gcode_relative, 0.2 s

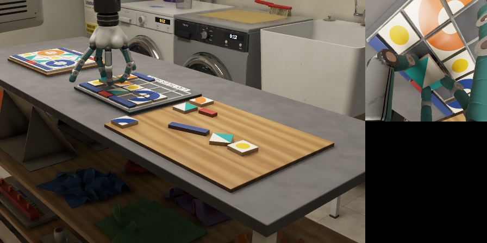R 580 104 54, 0 0 -100, -30 -96 0, 50, tips 0 -32 147, 102 -33 138, 19 27 147, -19 27 147, -102 -33 138. Base. Camera -452 -782 436, 79 49 -36, 53 -85 1

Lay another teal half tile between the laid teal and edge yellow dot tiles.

G91 G1 X2.4 Y11.8 Z-2.9 A0.0 B0.0 C0.0 S35.1
